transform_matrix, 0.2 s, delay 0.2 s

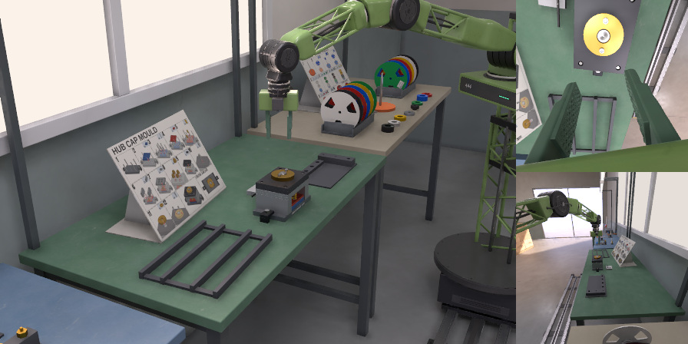R 1141 281 241, 1 1 -100, -89 45 0, 50. Base. Camera 1748 1817 788, -31 -88 -37, -94 34 -2
matrix: -0.454 -0.891 0.007 1.141 -0.891 0.454 0.007 0.281 -0.009 -0.003 -1.000 0.241; gripper: 0.050
base: 0.000 0.000 0.000

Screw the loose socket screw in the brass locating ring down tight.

done
